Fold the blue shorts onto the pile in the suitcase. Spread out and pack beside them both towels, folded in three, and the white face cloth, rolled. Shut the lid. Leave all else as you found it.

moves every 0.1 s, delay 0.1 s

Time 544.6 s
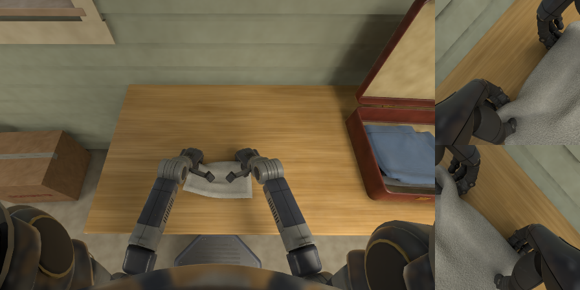C560 R526685331500600499471501596044t515517624i521575625m504576625r487576622l472578609e554630232 L482685332499600499471499404018t516466623i521434625m504432625r487434621l472432609e454629233 E501560

Rt502523495i500490498m500495498 Lt500508501i500496500m500498500r500496500l500496500
Rt503529492i500486497m500493498r500496500l500495500 Lt500510502i500495501m500497501r500494500l500493500
Rt501518495i500490498r500497500l500496500 Lt499508501i500496501
Rt500504499i500495499m500496500r500495500l500495500
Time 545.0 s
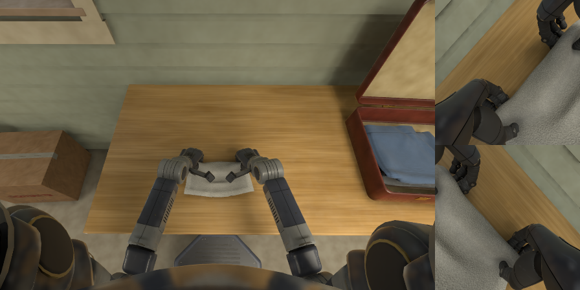C560 R526685331500600499471501596011t517541620i521564624m504568623r487569622l472571609e554630232 L482685332499600499471499404030t515475624i521430625m504429625r487430622l472428609e454629233 E501560

Rt499498502i500498500m500498501r500495500l500495500 Li500499500
Rt499495502i500499500r500495500l500496500 Lt500502500
Rt499495503i500499501l500497500 Lt500497500i500504500m500504500r500503500l500504500
Rt499495502r500497500l500497500 Lt501490498i500506499m500503499r500506500l500507500
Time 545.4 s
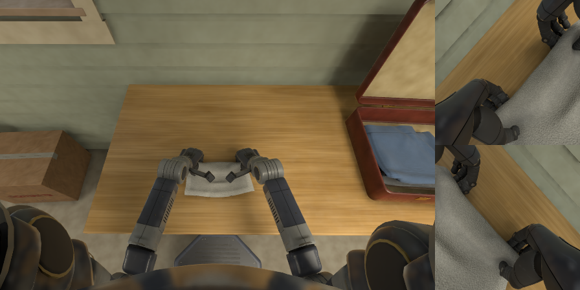C560 R526685331500600499471501596013t516537622i521564624m504566624r487564622l472566610e554630232 L482685332499600499471499404034t515478624i521429625m504429626r487429622l472426609e454629233 E501560

Rt499496501 Lt502479495i500511498m500505498r500506500
Rr500498500l501498500 Lt502475492i499513496m500507497r500505500l500505500
Rt499500500m500499501r500498500 Lt502480493i499511497r500503500
Rt500504499i500497499m500498500 Lt501485494i500510497m500506499r500504500l500503500
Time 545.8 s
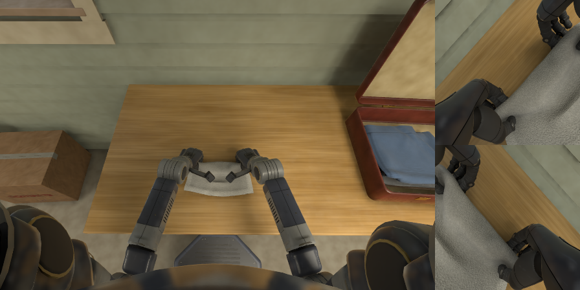C560 R526685331500600499471501596017t515533623i521563625m504566624r487561622l472563610e554630232 L482685332499600499471499404009t517460621i521438624m504435623r487436622l472434609e454629233 E501560

Rt501506499 Lt501488496i500509498l501503500
Rt501504499l500499500 Lt500490497i500508498r500503500
Rt500502500i500499500 Lt500493498i500507498m500503500r500503500l500503500
Rt500499500 Lt499497499i500506499l500503500
Ri500500501r500499500 Lt499500500i500504499m500502500r500502500
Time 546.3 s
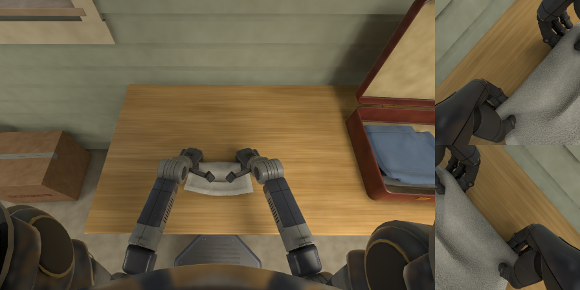C560 R526685331500600499471501596013t516536623i521562625m504564625r487560622l473562609e554630232 L482685332499600499471499404008t517460622i521438625m504437624r487440622l472438609e454629233 E501560

Rt500498500l500499500 Lt499502501i500503500m500501500
Rt500498501m500500501 Lt499502501i500502500
Rt500498501 Lt499503501i500501500r500501500
Ll500501500
Rm500499500r500499500l500499500 Lt499502501r500501500
Lt499502501
hold
Rr500499500 Lr500501500
hold
Lm500500501
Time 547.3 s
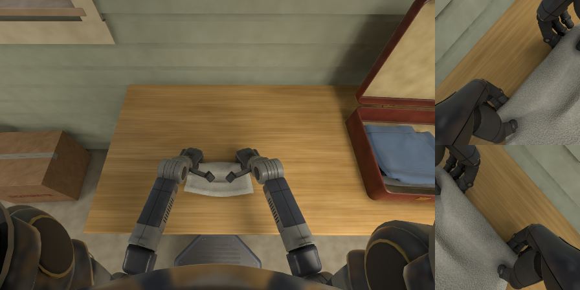C560 R526685331500600499471501596015t515533624i521563626m504563625r487558622l473560609e554630232 L482685332499600499471499404014t516467624i521438625m504438625r487443622l473441609e454629233 E501560

Rt500498501r500502500l500503500 Lt500501500i500499500r500498500l500497500
R500499499m500499500r500504500l500504500 Lr500495500l500495500
Rr500505500l500505500 L500499499r500495500l500495500
R500498499t500502500i500498500r500498500l500498500 L500498499i500501500r500497500l500498500
R500498499t500507498i500496499m500498499r500495500l500495500 L500497499t499500500
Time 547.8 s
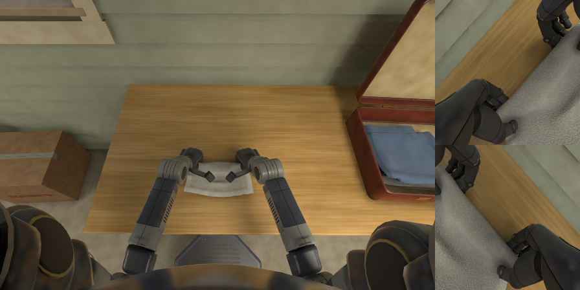C560 R526685331500600499471501596016t515531625i521562626m504563625r487562622l473564609e554630232 L482685331499600499471499404016t515468624i521437625m504438626r487438622l472436609e454629233 E501560

R500496499501500500500t500509498i500495499 L500495499501500500500
R500492499503500500500t500505498i500497499 L500492499503500500500m500501500
R500488500504500500500t500502500i500499500 L500489500504500500500t500499500
R500484500504500500500t500501500l500499500 L500485500504500500500
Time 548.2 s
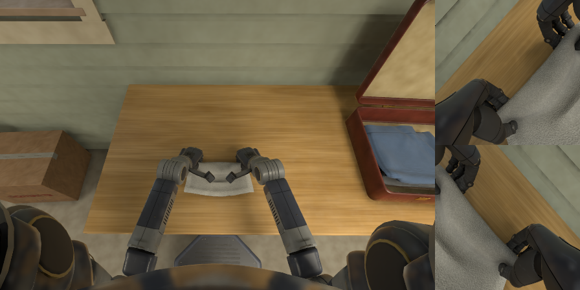C560 R526682331500600502471498596010t515535624i521560625m504562625r487557622l472559609e554629230 L482682332500600502471502404016t515469624i521438625m504438626r487438622l472436609e455629231 E501560

R500482501504500500500t500501500 L499481500504500500500t500498500
R500480501504500500500t500501500r500499500 L499480501504500500500
R500480501505500500500t501500500m500500501 L500481502505500500500
R501482501506500500500t500499500i500499500 L500483501506500500500
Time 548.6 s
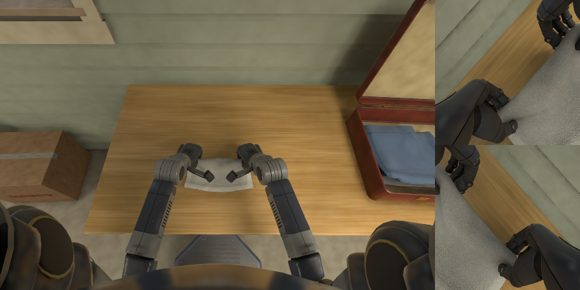C560 R526673333500600509471491595011t515535624i521560625m504562625r487556622l472558609e553629228 L482674333500600509471508405015t515468625i521438625m504438626r487438622l472436609e456628228 E501560

R501485502506500500500 L500484502506500500500
R500486503507500500500t500501500m500499500r500499500l500499500 L500485503507500500500i500501500
R500486504507500500500t500501500 L499487504507500500500
R500487505507500500500 L499487504507500500500
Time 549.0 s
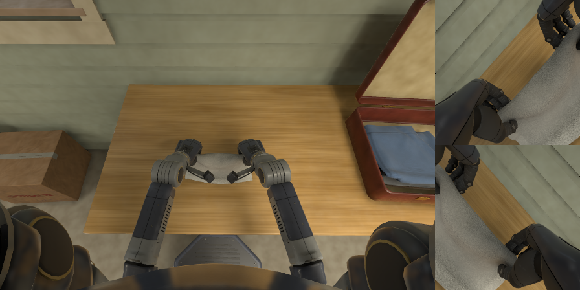C560 R526668334500598518471483594012t515534624i521560626m504561626r487555622l472557609e553628226 L482668334500598518471517406014t515468625i521438625m504438626r487438622l472436609e457627226 E501560

R500489505506500500500 L500488505506500500500
R500490504506500500500 L500490504506500500500
R500491504505500500500 L500491504505500500500i500501500
R500492503504500500500 L500492503504500500500
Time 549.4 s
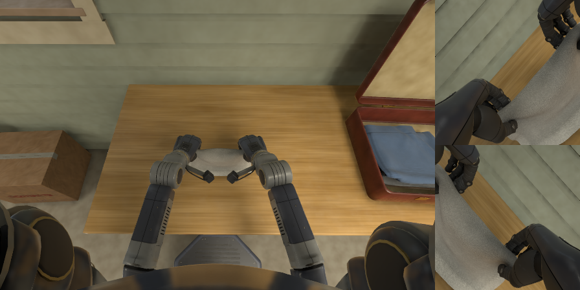C560 R526663337500596526471475592012t515534624i521560626m504561626r487555622l472557609e553628225 L482663337500596527471525408014t515468625i521438625m504438626r487438622l472436609e458626224 E501560

R500494502503500500500 L500494503503500500500
R500497501502500500500
hold
hold
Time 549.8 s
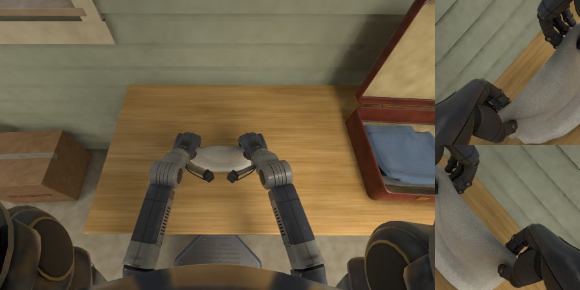C560 R526661338500595530471471591012t515534624i521560626m504561626r487555622l472557609e553628224 L482661339500596530471528409014t515468625i521439626m504438626r487438622l472436609e458626224 E501560

Lt501499500
hold
hold
hold
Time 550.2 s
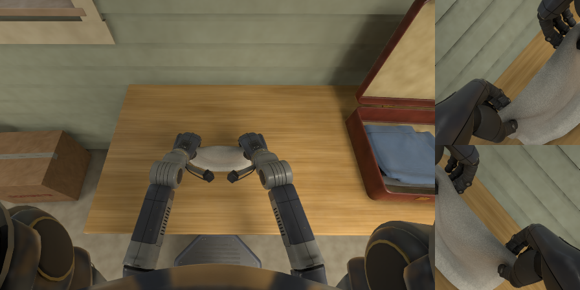C560 R526661338500595530471471591012t515534624i521560626m504561626r487555622l472557609e553628224 L482661338500596530471528409014t515468625i521439626m504438626r487438622l472436609e458626224 E501560

hold
Lt500500499
Li499501499
hold
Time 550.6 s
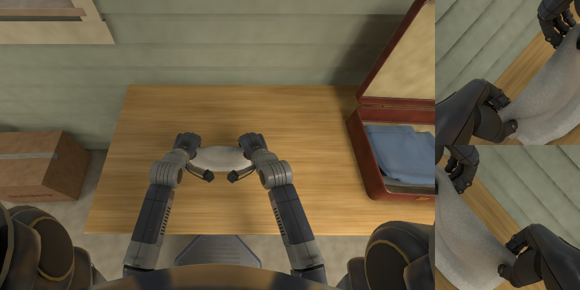C560 R526661338500595530471471591012t515534624i521560626m504561626r487555622l472557609e553628224 L482661338500596530471528409014t515468624i521439626m504438626r487438622l472436609e458626224 E501560

hold
Lt499500500i500499500m500501499r500501500l500501500
Lt500496499i501501500m500502499r500506500l500506500
Lt501492498i500503499m500503499
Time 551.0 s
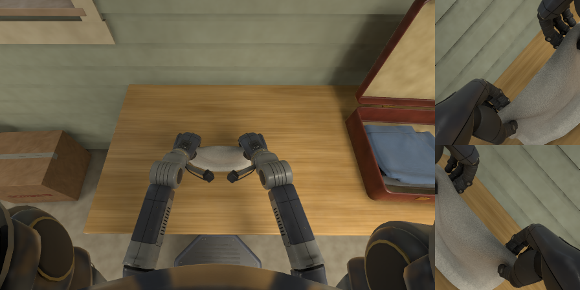C560 R526661338500595530471471591012t515534624i521560626m504561626r487555622l472557609e553628224 L482661338500596530471528409015t515468624i520439625m504439625r487438622l472437609e458626224 E501560

Lt501490497i500505499m500503499
hold
Lt500495498
Lt500496499i500502499r500501500
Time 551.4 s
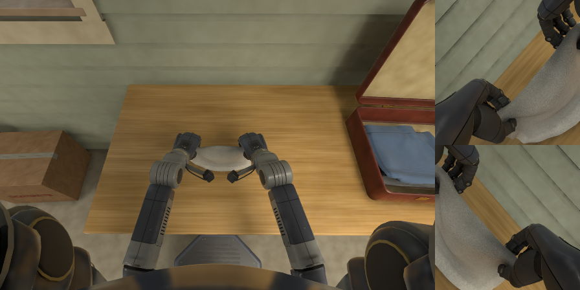C560 R526661338500595530471471591012t515534624i521560626m504561626r487555622l472557609e553628224 L482661338500596530471528409009t516464623i521441625m504440625r487443622l472442609e458626224 E501560

Lt500497500i500501500
Lt500498500m500501500
Ll500501500
Lt500499500r500501500
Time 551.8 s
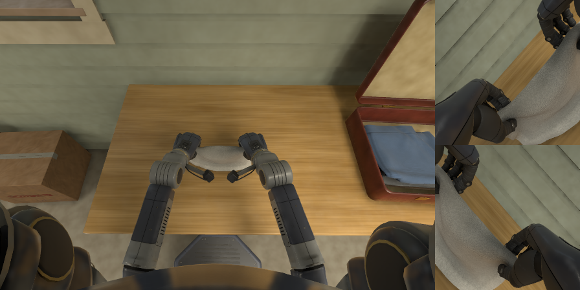C560 R526661338500595530471471591012t515534624i521560626m504561626r487555622l472557609e553628224 L482661338500596530471528409010t515465624i521440625m504440625r487444622l472442609e458626224 E501560

Li500501500l500501500
Lt499500500l500501500
hold
Lr500501500
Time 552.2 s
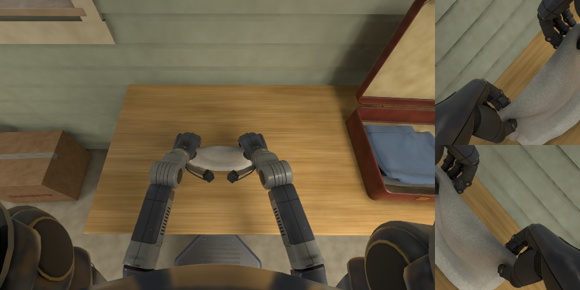C560 R526661338500595530471471591012t515534624i521560626m504561626r487555622l472557609e553628224 L482661338500596530471528409011t515467624i521440625m504441625r487446622l472444609e458626224 E501560

hold
Lt500500501
R500498501501500500500 L499498501501500500500
R500495504502500500500 L499495504503500500500t500499500
R500494506503500500500 L500494506504500500500m500502500r500501499l500501500
R500493507504500500500 L500494507503501500500t500498499
R500493507504500500500 L500493507504500500500l500501500
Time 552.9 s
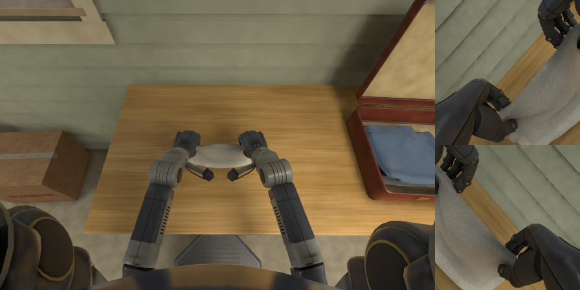C560 R526659341500594533471468590012t515534624i521560626m504561626r487555622l472557609e553628226 L482659341500594533471532410012t515467625i521440625m504441625r487446622l472444609e457627226 E501560

R500494507504500500500 L499493507504500501500
R500495506505500500500 L500494505504500500500
R501495505505500500500 L500495505505500500500
R501495504505500500500 L500496504506500500500
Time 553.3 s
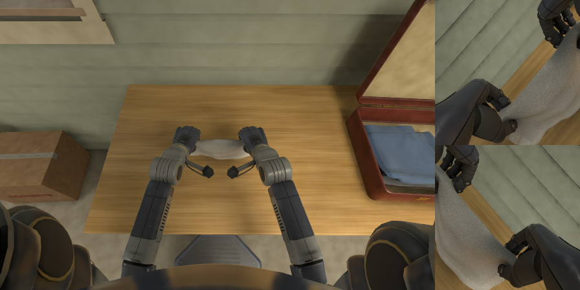C560 R526657344500592538471463589012t515534624i521560626m504561626r487555622l472557609e553628227 L482657344500593538470536412011t515467624i521440625m504442625r487447621l472445609e457627227 E501560

R500496503505500500500 L499496504506500500500
R500497503506500500500 L499497503505500500500
R500498502506500500500 L500498501505500500500
R500498500506500500500 L500499500506500500500
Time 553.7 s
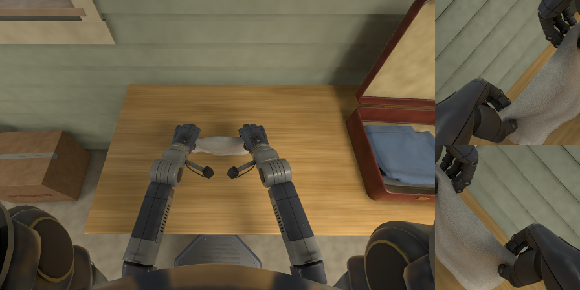C560 R526655346500589545471457585012t515534624i521560626m504561626r487555622l472557609e553628226 L481655346500589545470543415011t515467624i521440625m504442625r487447621l472445609e457627226 E501560

R500499499505500500500 L499499499506500500500
R500501497504500500500 L500500497504500500500
R500503494 L500503495
R500505491 L500506491
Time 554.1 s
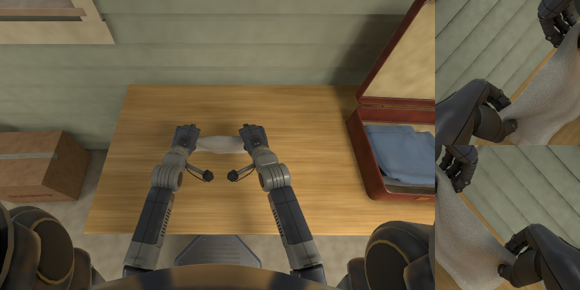C560 R527655346500585552471450582012t515534624i521560626m504561626r487555622l472557609e552627222 L482655346500585552470550418011t515467624i521440625m504442625r487447621l472445609e458626223 E501560

R500507488 L500507488
R500509486 L499508486
R500509485499500500500 L500509485499500500500
R500510483497500500500 L500510483497500500500
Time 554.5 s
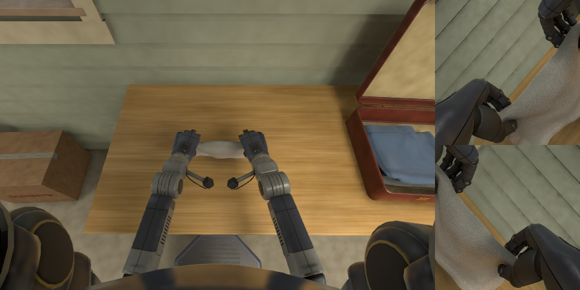C560 R526658342500585552471450582012t515534624i521560626m504561626r487555622l472557609e552626219 L481658342500585552470550418011t515467624i521440625m504442625r487447621l472445609e458624219 E501560

R500509482496500500500 L500510482496500500500
R500510481495500499500 L500510480496500500500
R500511479495500499500 L500511479495500500500
R500511478494500500500 L500511479494500500500e506492487
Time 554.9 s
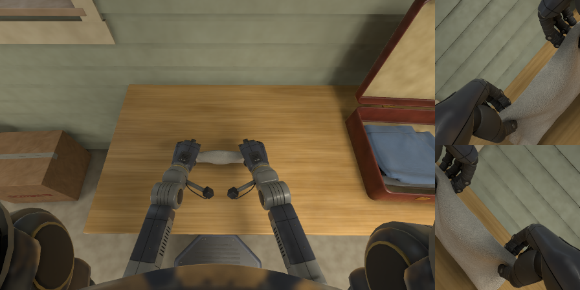C560 R526663334501588547471455584012t515534624i521560626m504561626r487555622l472557609e551623213 L482663334500588548470545416011t515467624i521440625m504442625r487447621l472445609e459622213 E501560

R500510479493500500500 L499510480493500500500
R500509481492500500500 L500509480491500500500
R500510481490500500500 L500510481490500500500
R500510481489500500500e496496494 L500510482490500500500
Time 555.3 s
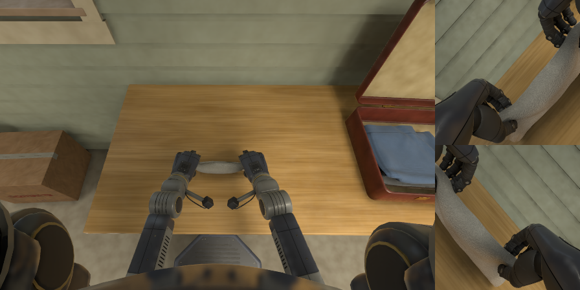C560 R526668325501592538471464589012t515533624i521560626m504561626r487555622l472557609e551621208 L481668325500593538470536412011t515467624i521440625m504442625r487447621l472445609e461618208 E501560

R500509482489500500500 L500509482489500500500
R500508483489500500500 L500508483488500500500
R500508485488500500500 L500508485488500500500
R500508486487500500500 L500508486487500500500
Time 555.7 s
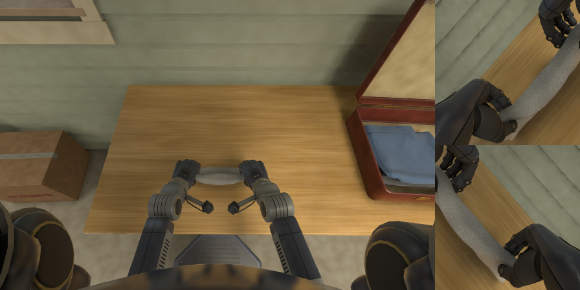C560 R527672317501597522471479593012t515533624i521560626m504561626r487555622l472557609e550620206 L481672317500598522470521407011t515467624i521440625m504442625r487447621l472445609e463617206 E501560

R500507487486500500500 L500508487486500500500
R499507488486500500500 L500507488486500500500
R499506490486500500500 L499506490486500500500
R500506493486500500500 L500506493486500500500
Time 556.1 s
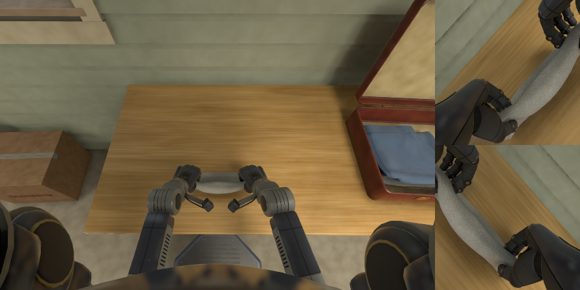C560 R526676310501600502471498596012t515533624i521560626m504561626r487555622l472557609e550621209 L481676311500600502470502405011t515467624i521440625m504442625r487447621l472445609e464618209 E501560

R500505497486500500500 L500505496486500500500
R500504500487500500500 L500504499487500500500
R500503501488500500500 L500503502488500500500
R500502501488500500500 L500503502488500500500
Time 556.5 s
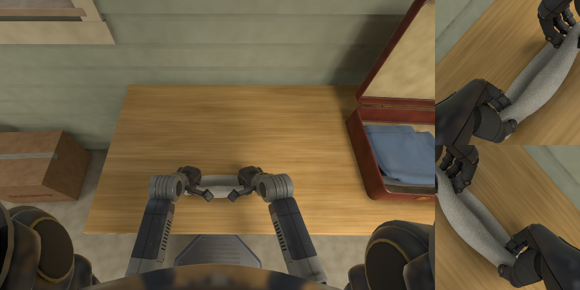C560 R526678308500598481471518594012t515533624i521560626m504561626r487555622l472557609e551625218 L481678308499598481470482406011t515467624i521440625m504442625r487447621l472445609e462623217 E501560

R500502502488500500500 L500502502488500500500i500501500
R500502502488500500500 L500502502488500499500
R500502502489500500500 L500502502489500499500
R500501502489500500500 L500501502490500500500
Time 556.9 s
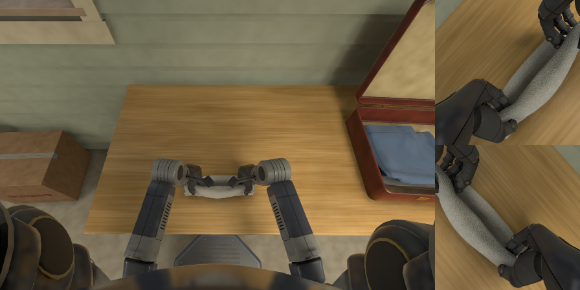C560 R527680308500592462471537588012t515533624i521560626m504561626r487555622l472557609e553629231 L481680308500592462470463412011t515467624i521440626m504442625r487447621l472445609e454629232 E501560

R500501502490500500500 L500501502490500500500
R499501502490500500500 L500501502490500500500
R499501502490500500500 L500500502490500500500
R500501502491500500500 L500500502490499500500
